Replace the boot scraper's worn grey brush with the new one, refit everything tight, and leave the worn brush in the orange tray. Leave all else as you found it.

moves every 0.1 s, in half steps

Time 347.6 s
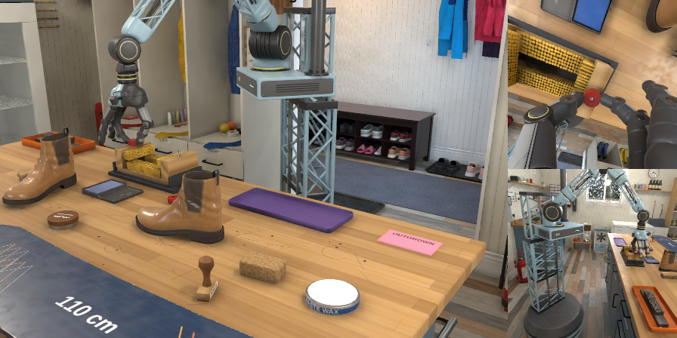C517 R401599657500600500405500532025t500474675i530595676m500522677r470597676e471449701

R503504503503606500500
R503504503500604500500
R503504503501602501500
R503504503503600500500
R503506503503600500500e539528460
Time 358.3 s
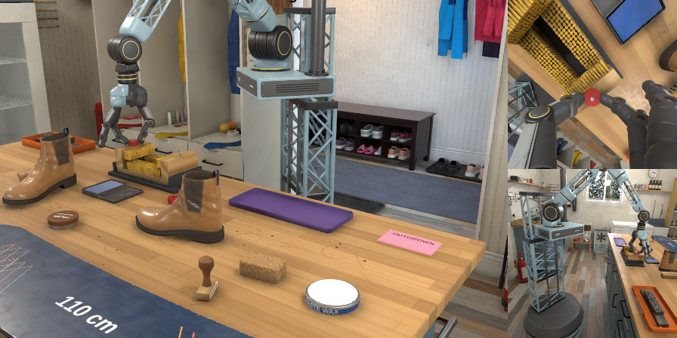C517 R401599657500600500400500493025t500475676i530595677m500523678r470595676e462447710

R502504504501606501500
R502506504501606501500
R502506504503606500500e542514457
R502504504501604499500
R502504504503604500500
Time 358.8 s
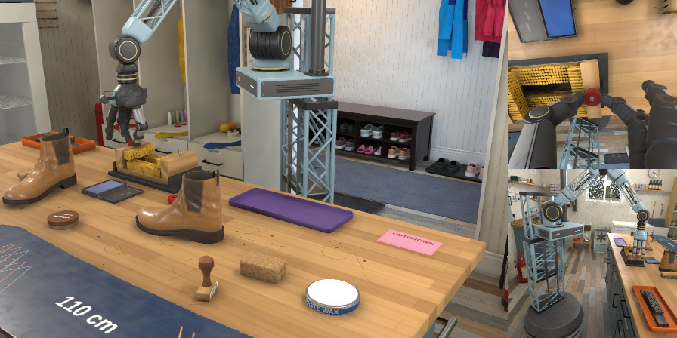C517 R401599657500600499437500577025t500474676i530595677m500523678r470595676e472450700

R502506504503602500500
R503506503503602500500
R503506503501602501500
R503506503501600501500
R503506503503600500500
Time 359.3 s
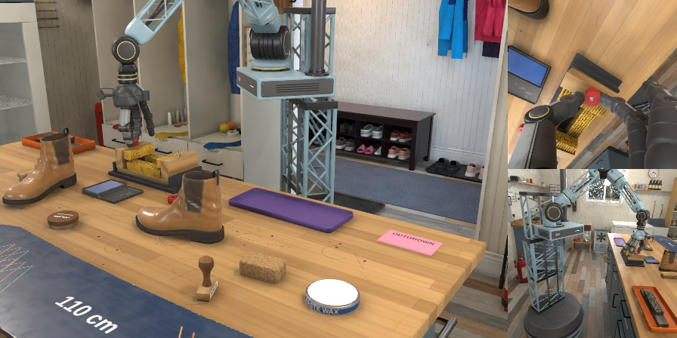C517 R401599657499600500523501597025t500474676i530595677m500522677r470595676e482454691

R503506503503600500500
R501506501503600500500
R501506501503598500500e536534460
R501506501501590499500
R501506501501578499500e531532466
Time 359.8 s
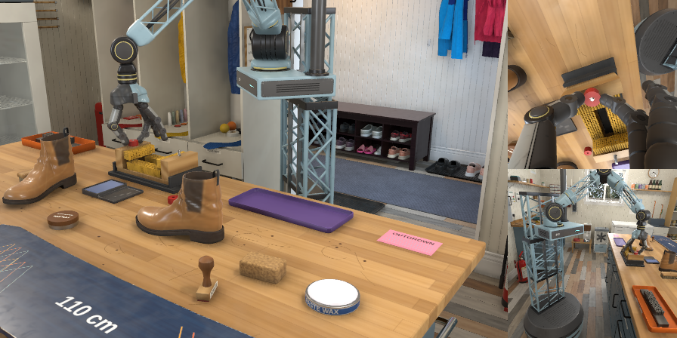C517 R401599657500600500586500552025t500474676i530595677m500523678r470595676e490461682

R500506503501554501500e527532470
R501506501501524501500
hold
hold
R499500501500500500500
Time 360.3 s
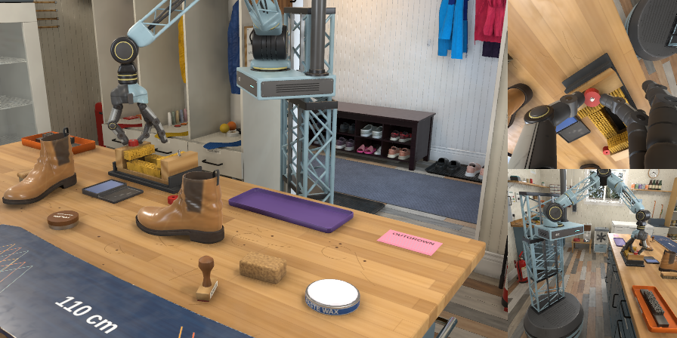C517 R401599657499600500596501529025t500474676i530595677m500523678r470595676e494464679

hold
hold
hold
R500504500501494499500t500511497m500482494
R501506501501490499500t500504499m500493498
R501506501501488499500t500499500m500500501
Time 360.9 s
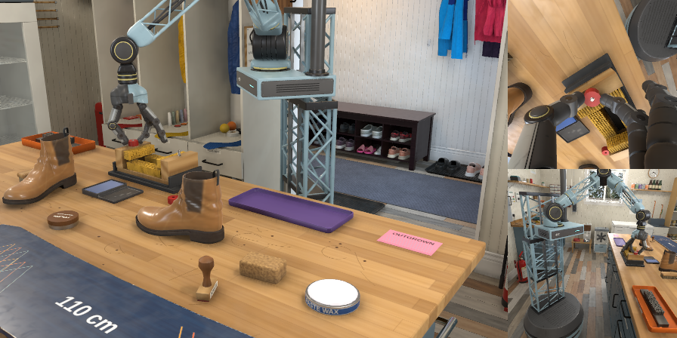C517 R401599657500600500595500531026t500474676i530595677m500523678r470595676e494464679

R501506501500486500500m500501500
R501506501500478500500t500499500
R500504503499466499500t500499500m500501500
R500502503500440497500t500497500m500502500
R501502501500416497500t500494500i500509496m500506500r500509496
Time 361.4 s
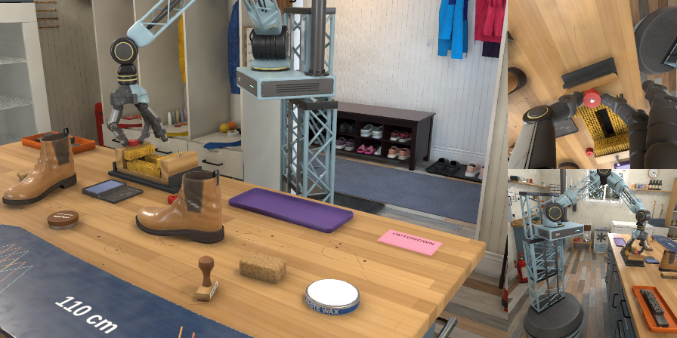C517 R401600657500600500583500556030t500472676i530595677m500526678r470595676e491462682

R503502500499402499500t500493500i500517491r500519490
R501502499499400499500t500494500i500517490r500520488
R501500499499400499500t500495501i500514491m500501500r500516489
R500500500500400500500i500511491r500512490e470480530
R501500501499400499500i500510491r500509493
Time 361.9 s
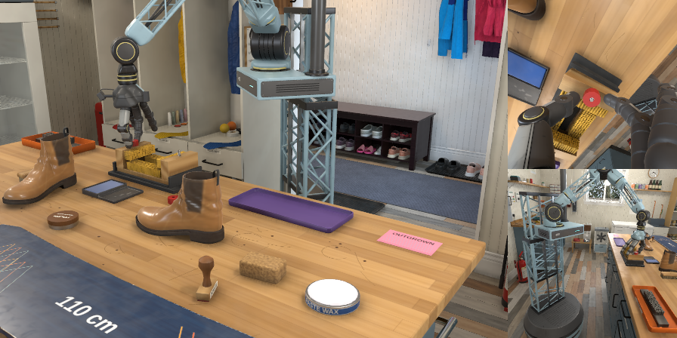C517 R401600657500600500508500600042t500465676i530616664m500531678r470619662e482455690

R501500501499400499500i500508493
R500500500499398499500t500501500
R500498500499396499500t500502500i500503498
R500498500499396499500
R499498501497398500500t500502500r500500499
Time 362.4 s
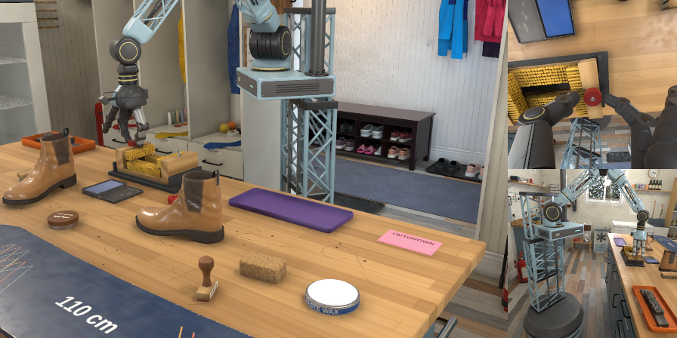C517 R402600657500600500425500566042t500466676i530625657m500531678r470624657e473450699

R501500501499398499500
R501498501499398499500r500501499
R500498500499398499500e466492531
R499498501499396499500
R500500500499394499500
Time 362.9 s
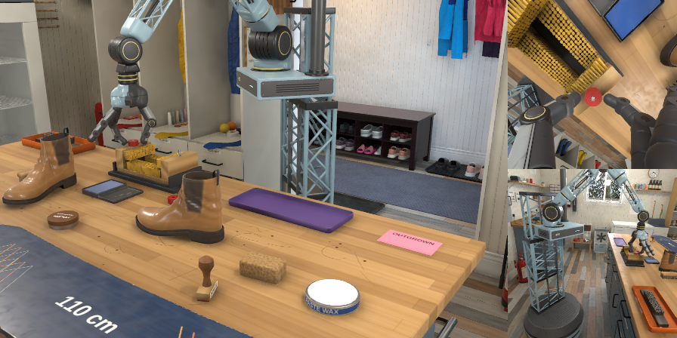C517 R402600657500600500402500478040t500467676i530625657m500531678r470625657e464447708

R500500500499394499500
R499500501499392499500
R499498501499392499500
R500498500499392499500
R500498500499392499500
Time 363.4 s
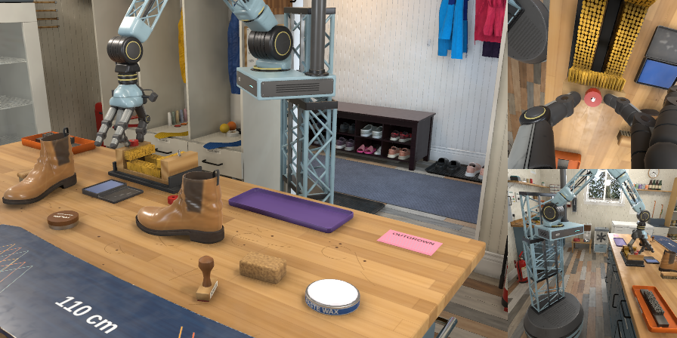C517 R402600657500600500455500411040t500467676i530625657m500531678r470625657e453447718

R501500501499392499500
R499500501499394499500
R499500501499394499500
R500500500499396499500
R500500500499408499500
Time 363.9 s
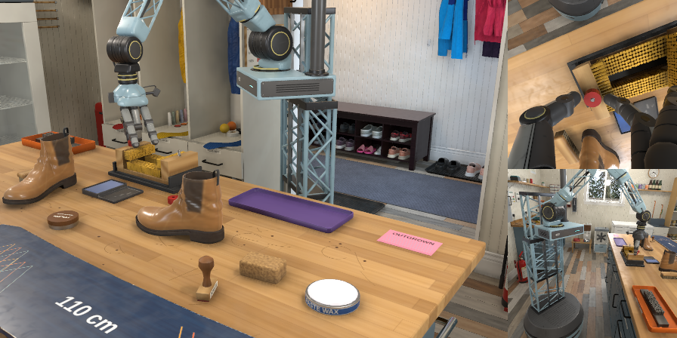C517 R402600657500600500556500417040t500467676i530625657m500531678r470625657e443449728

R500498500499422499500e477506522
R500498500500450500500
R501500501500478500500
hold
R499500501
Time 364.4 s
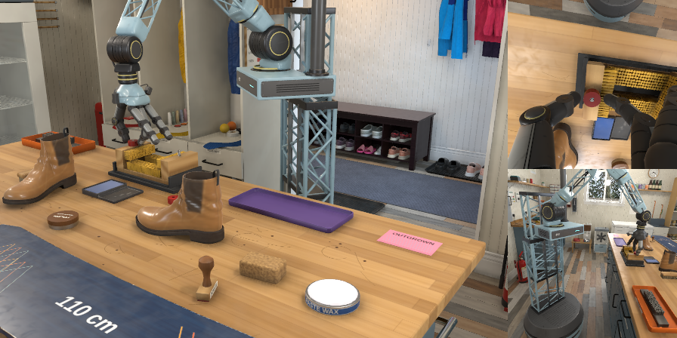C517 R402600658500600500584500446040t500467676i530625657m500531678r470625657e440450731

Rt500502500m500499500
Rt500505500m500495500
Rt500506500m500495500
Rt500506500m500495500
Rt500506500m500495500
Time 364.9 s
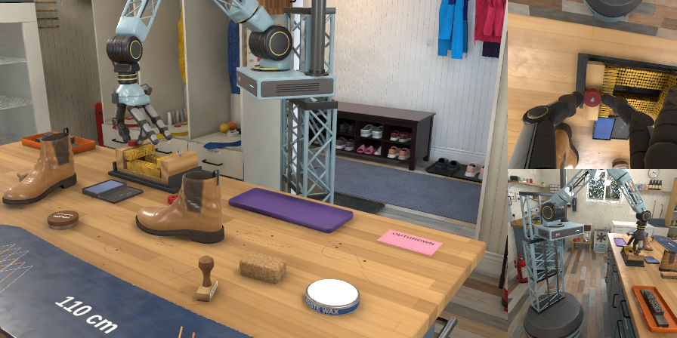C517 R402600658500600500584500445032t500471676i530625657m500526678r470625657e440450731

Rt500506500m500495500
Rt500506498i500499501m500491497r500499501
Rt500514494i500496503m500478491r500494505
Rt500522490i500492507m500466484r500493506
R500500500500520500500t500523490i500493506m500465483r500492506
R500500500500548500500t500524490i500492506m500465483r500492506
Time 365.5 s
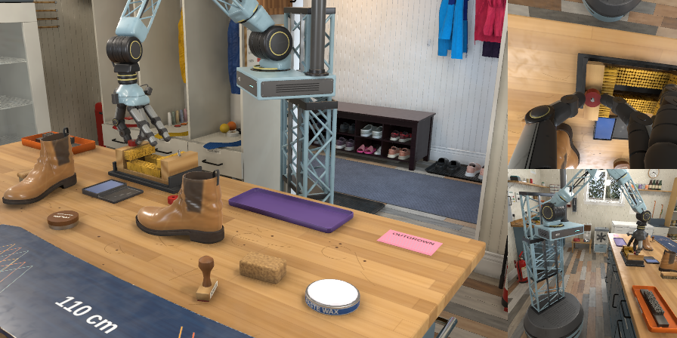C517 R402600658501600500581500441024t500476675i530619662m500523678r470618662e440450730

R501500499501574501500i500492506r500492506
R501500499501594501500t500523491i500492505r500492505
R500500500501604501500i500492505m500465484r500492505
R500500500501606501500i500492505r500492505
R500500500501606501500i500492505r500492505
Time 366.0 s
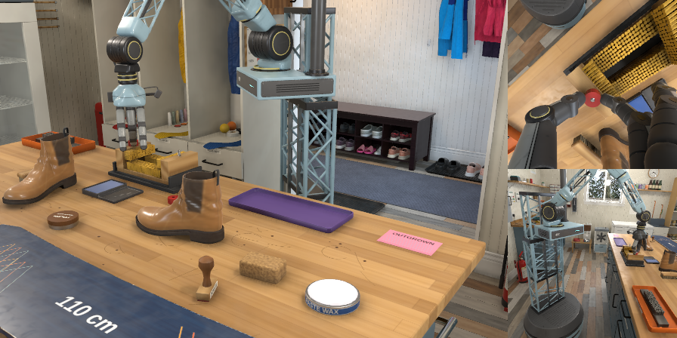C517 R402600657500600500512500401024t500476675i530606671m500523677r470606671e448448722

R499500501501606501500r500492505
R499500501501604501500
R497500503501604501500
R497500503501606501500
R497500503501606501500
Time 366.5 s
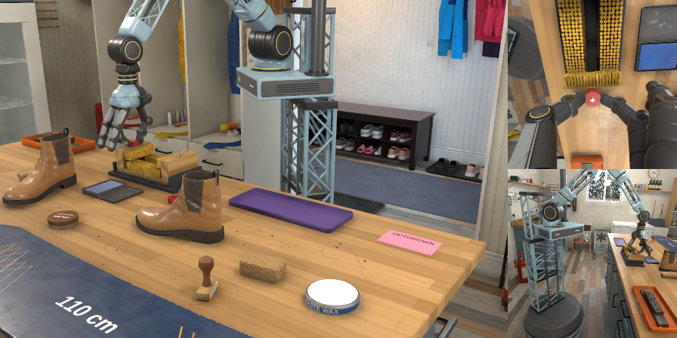C517 R402600657500600500426500433024t500476675i530600674m500523677r470598676e458447714

R497502503503606500500
R499502504503606500500
R499502504501606501500
R500502506501606501500
R500502506503606500500
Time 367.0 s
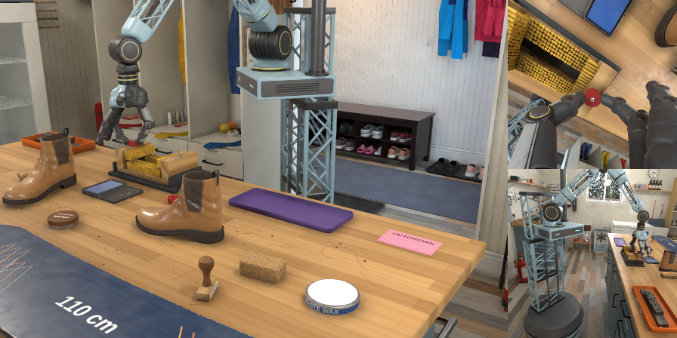C517 R401600657499600499403500523024t500476676i530600674m500523677r470598676e468448704

R500502506503606500500e542514460
R500502506503604500500
R502502507501604501500
R502502507501586501500
R502502507500560500500
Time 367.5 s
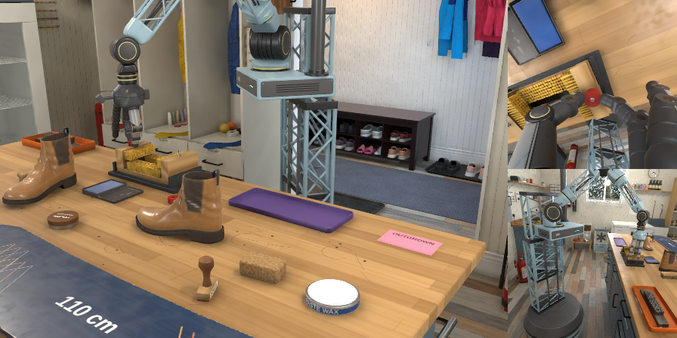C517 R401600657499600500458500591024t500475676i530600674m500523677r470598676e477452695

R502502507501542499500
R503502506501536499500
R503502506503534500500
R503502506501536499500
R503502506501536499500
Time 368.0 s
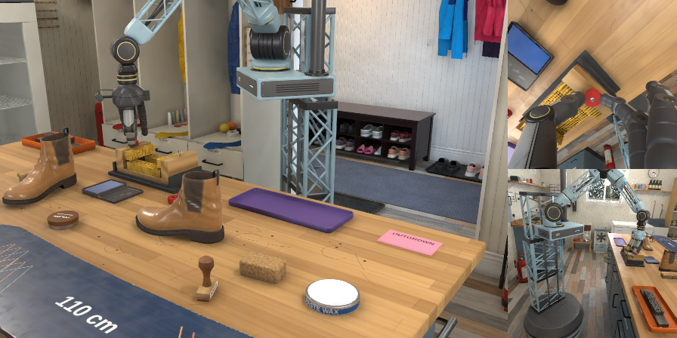C517 R401600657500600500493500600024t500475676i530600674m500523677r470598676e480454692

R503502506500536500500
R503502506501536501500
R504502504503536500500
R504504504501536499500e517514481
R504504504501536499500
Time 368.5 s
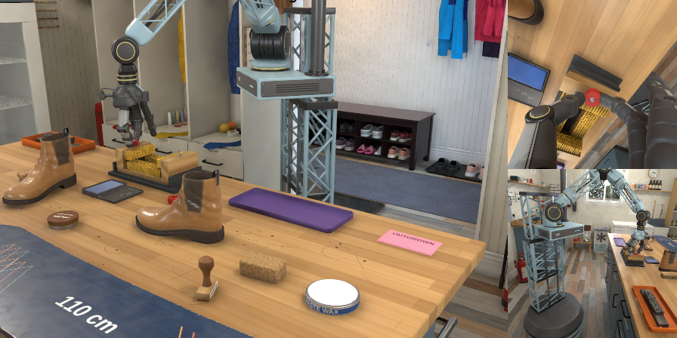C517 R401600657500600500525500597024t500475676i530600674m500523677r470598676e484456688

R504502504501530499500
R500500500500496500500
hold
R501500501
hold
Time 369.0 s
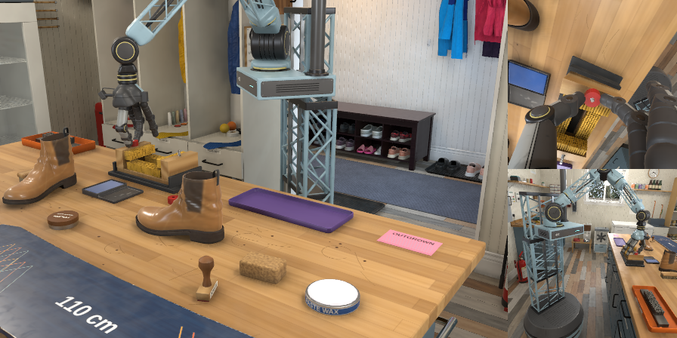C517 R401600657499600500530501595024t500475676i530600674m500523677r470598676e485456688

hold
Rt500519492m500472488r500500499
Rt500508498m500489497r500500499
Rt500499500m500500501r500501500
Rm500501500r500501500
R501500501
Rt500500499m500500499
Rt500498500m500502500
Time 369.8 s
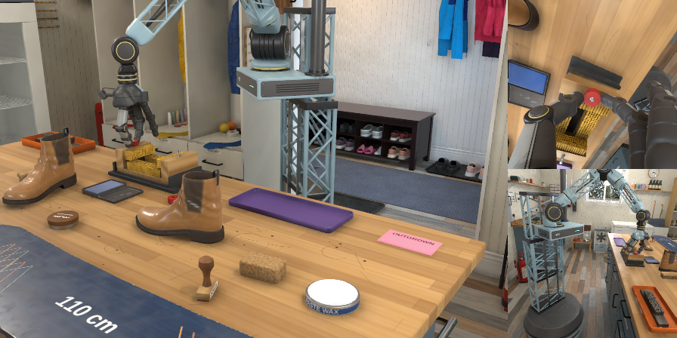C517 R401599657499600500530500595029t500473676i530600674m500525678r470598675e485456688

Rt500493500i500507496m500506500r500507496
Rt500490500i500514491m500509500r500516491
Rt500493500i500518488m500506500r500520487
Rt500497500i500515488r500516488
Ri500510492r500509492
